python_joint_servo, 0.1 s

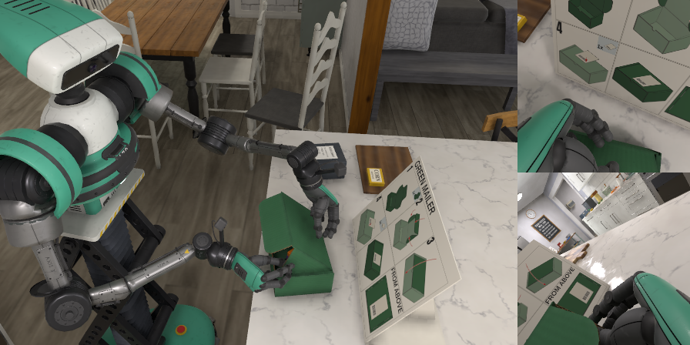R joints 9 19 -42 104 -50 -55 160, 537 -70 109, 84 50 -20, 49 -87 -8, 0, tips 15 34 126, 25 48 124, 4 49 123, -10 43 56, -22 42 51. L joints 53 11 -38 72 31 -89 98, 610 47 133, 5 -62 -78, -53 -68 50, 24, tips 15 -27 124, 23 -66 125, 7 -67 125, -10 -40 66, -22 -39 59. Torso joints 404. Base. Camera 629 -768 961, -18 77 -62, 97 23 0
right.servo_j([0.158, 0.340, -0.736, 1.812, -0.872, -0.953, 2.784])
right.gripper.move(0.000)
right.move_thumb(0.015, 0.034, 0.126)
right.move_index(0.025, 0.048, 0.124)
right.move_middle(0.004, 0.049, 0.123)
right.move_ring(-0.010, 0.043, 0.056)
right.move_little(-0.022, 0.042, 0.051)
left.servo_j([0.919, 0.198, -0.670, 1.249, 0.542, -1.545, 1.706])
left.gripper.move(0.024)
left.move_thumb(0.015, -0.027, 0.124)
left.move_index(0.023, -0.066, 0.125)
left.move_middle(0.007, -0.067, 0.125)
left.move_ring(-0.010, -0.040, 0.066)
left.move_little(-0.022, -0.039, 0.059)
torso.move(0.404)
base.move(0.000, 0.000, 0.000)

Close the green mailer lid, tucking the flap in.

right.servo_j([0.159, 0.339, -0.737, 1.810, -0.871, -0.951, 2.784])
right.gripper.move(0.001)
right.move_thumb(0.014, 0.033, 0.125)
right.move_index(0.025, 0.049, 0.123)
right.move_middle(0.002, 0.052, 0.122)
right.move_ring(-0.011, 0.042, 0.056)
right.move_little(-0.021, 0.041, 0.051)
left.servo_j([0.907, 0.202, -0.670, 1.260, 0.540, -1.543, 1.709])
left.move_thumb(0.015, -0.028, 0.124)
left.move_little(-0.021, -0.039, 0.059)
